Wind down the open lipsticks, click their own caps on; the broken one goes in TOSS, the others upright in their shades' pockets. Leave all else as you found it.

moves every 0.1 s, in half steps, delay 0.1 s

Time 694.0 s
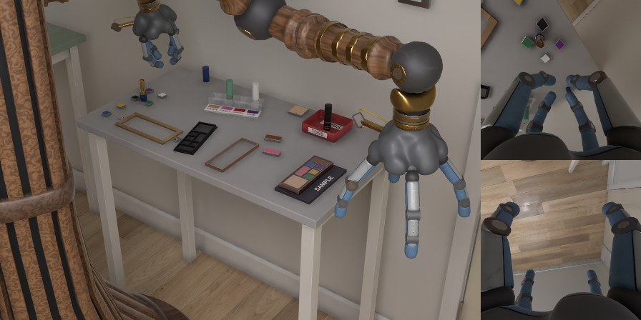C532 R567694513503600501600497495195t500390679i609500679m500609679r391500679e500630594 L441722748515595526414500552036t500527679i527499679m500472679r473500679e331646678

L577496546497442476500e654566476
L572506545494446479500
L565514541492452481500
L544520527496468487500
L520522511500486494500
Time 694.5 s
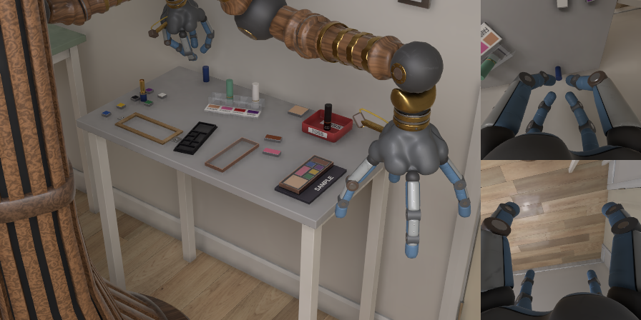C532 R568694514503600501600497495195t500390679i609500679m500609679r391500679e500630594 L461723760520594529402519504036t500527679i527499679m500472679r473500679e359659671

L504516505
hold
L495500504
hold
hold
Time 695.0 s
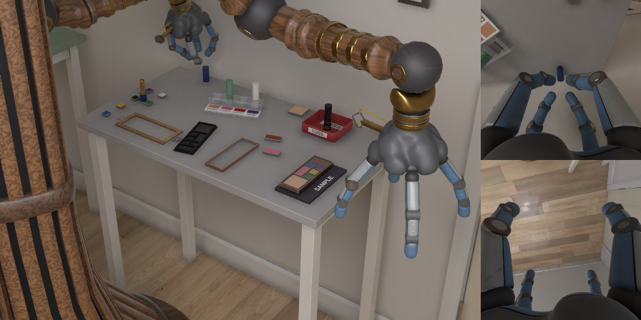C532 R567694513503600501600497495195t500390679i609500679m500609679r391500679e500630594 L462726761520593530402521501036t500527679i527499679m500472679r473500679e364660670

hold
L497496503
hold
L499494504
hold
hold
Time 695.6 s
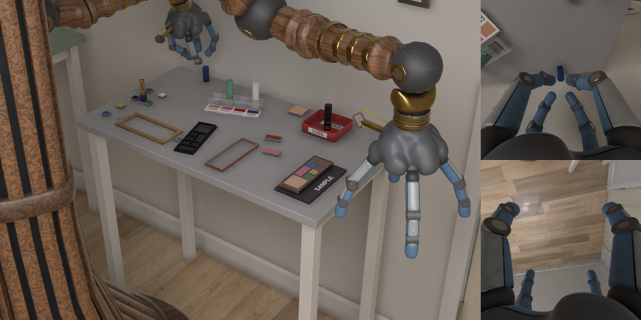C532 R567694513503600501600497495195t500390679i609500679m500609679r391500679e500630594 L463726761520593530402521501036t500527679i527499679m500472679r473500679e364660670

L498500507501498498500t500499500m500501500r501500500
L502506512501496498500
L508516519503490495500
L513528523504484493500
L513538523503482491500
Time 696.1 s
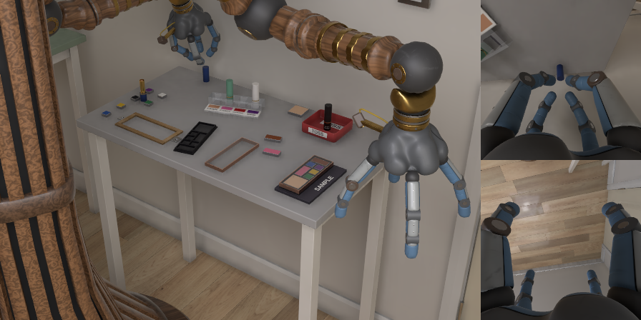C532 R567694513503600501600497495195t500390679i609500679m500609679r391500679e500630594 L464728763521593530403522497034t500526679i527499679m500473679r473500679e368661669

L510546518503482489500
L503544510504488493500
L496536501503494497500t500497500i496501500m500503500r503500500
L495522497t500495500i494501500m500505500r505500500
L494512500t500495500m500506500
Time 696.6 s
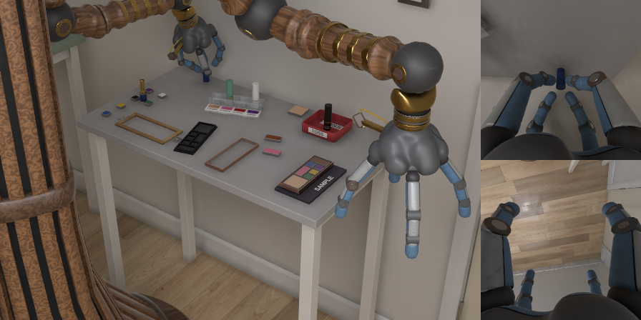C532 R568694513503600501600497495195t500390679i609500679m500609679r391500679e500630594 L467740767522592533405528486033t500526679i527500679m500473679r474500679e375662667

L494504500t500495500i494500500m500506500r505500500
Lt500495500i494500500m500506500r505500500
Lt500495500i494500500m500506500r505500500
Lt500499500i498500499m500502499r506500500
Lt500488493i482500489m500518489r517500490
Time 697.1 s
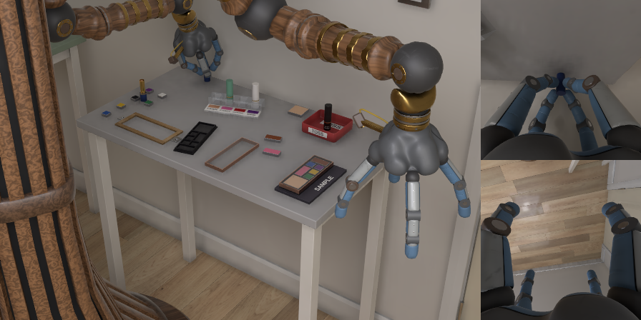C532 R568694513503600501600497495195t500390679i609500679m500609679r391500679e500630594 L468742767523592533405528486019t500519680i519500680m500480680r480500680e375662667

Lt500477485i467500477m500533477r532500478
Lt500469478i456500465m500543466r541500466
Lt500475483i463500473m499535475r533500475
L493498498t500479486i468500478m499529480r527500481
hold
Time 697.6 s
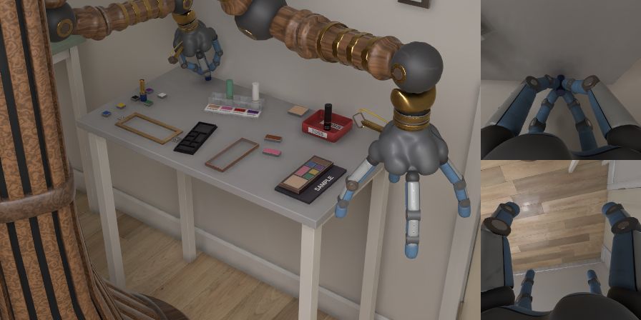C532 R568694513503600501600497495195t500390679i609500679m500609679r391500679e500630594 L468742767522592533405528486013t500517678i517500679m501483678r484500677e375662667

hold
hold
L491486498
L489472497
L473456487502496499500
L456446472500494500500
